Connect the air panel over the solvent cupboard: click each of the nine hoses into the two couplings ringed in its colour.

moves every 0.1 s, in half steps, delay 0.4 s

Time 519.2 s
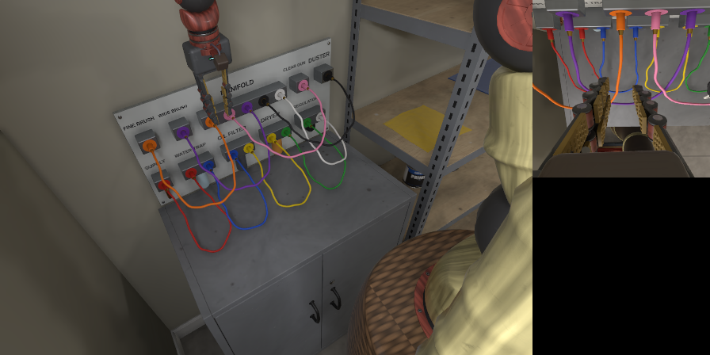C543 R455601419494599509586501551039e520483342

R513494484
hold
hold
hold
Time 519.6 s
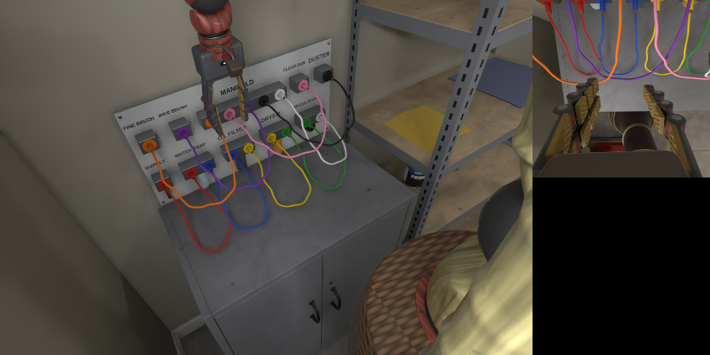C543 R461599408494599509586501551060e526477334

hold
hold
hold
hold
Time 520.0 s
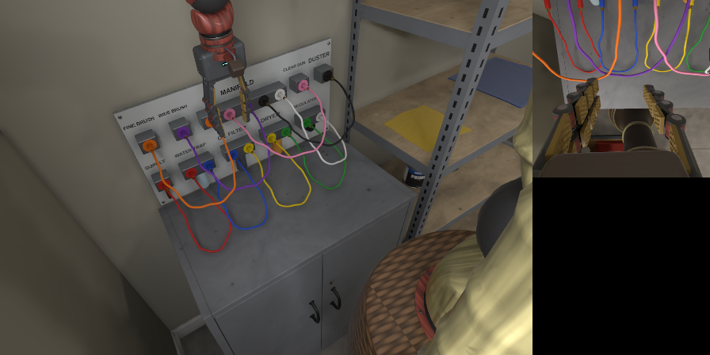C543 R461599407495600508586501551060e526477333

hold
hold
hold
hold
hold
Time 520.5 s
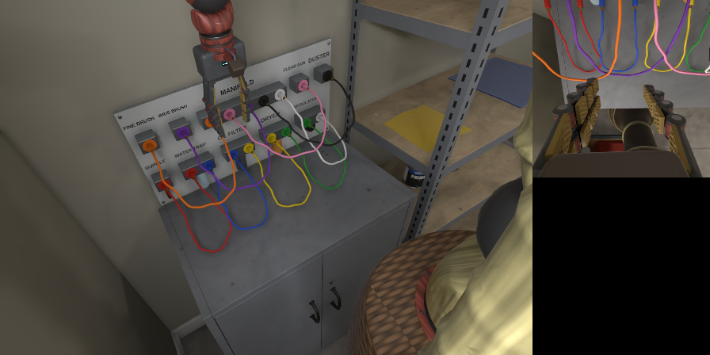C543 R462599407495600508586501551060e526477333

hold
hold
hold
hold
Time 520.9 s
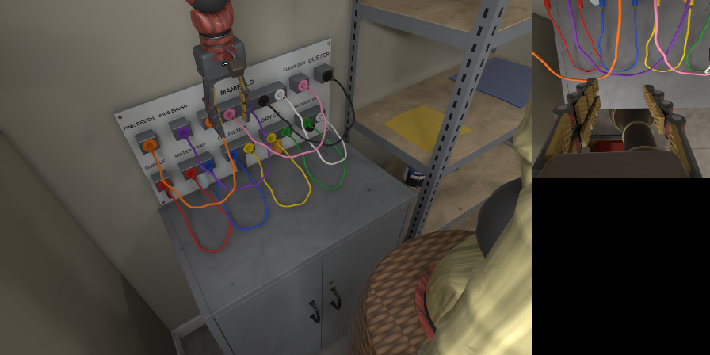C543 R461599407495600508586501551060e526477333

done
